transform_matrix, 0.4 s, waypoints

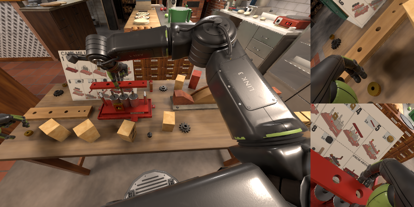R 540 64 996, 0 0 -100, 98 -19 0, 37, tips 15 20 124, 23 73 126, 6 73 125, -10 43 56, -22 42 51. L 473 571 853, 1 2 -100, -91 42 0, 45, tips 15 -17 124, 24 -77 125, 6 -77 125, -10 -40 66, -22 -39 60. Base. Camera 100 -14 1318, 64 -15 -76, -23 -97 0
right matrix: 0.188 0.982 -0.004 0.540 0.982 -0.188 -0.001 0.064 -0.002 -0.004 -1.000 0.996; gripper: 0.037; thumb: 0.015 0.020 0.124; index: 0.023 0.073 0.126; middle: 0.006 0.073 0.125; ring: -0.010 0.043 0.056; little: -0.022 0.042 0.051
left matrix: -0.418 -0.908 0.006 0.473 -0.908 0.418 0.015 0.571 -0.016 0.001 -1.000 0.853; gripper: 0.045; thumb: 0.015 -0.017 0.124; index: 0.024 -0.077 0.125; middle: 0.006 -0.077 0.125; ring: -0.010 -0.040 0.066; little: -0.022 -0.039 0.060
base: 0.000 0.000 0.000

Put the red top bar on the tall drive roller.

right matrix: 0.171 0.985 -0.008 0.540 0.985 -0.171 0.025 0.061 0.024 -0.012 -1.000 0.995; gripper: 0.023; thumb: 0.019 0.063 0.106; index: 0.021 0.049 0.118; middle: 0.005 0.051 0.115; ring: -0.011 0.042 0.057
left matrix: -0.418 -0.908 0.006 0.477 -0.908 0.418 0.015 0.564 -0.016 0.001 -1.000 0.841; thumb: 0.015 -0.017 0.125; little: -0.021 -0.039 0.060
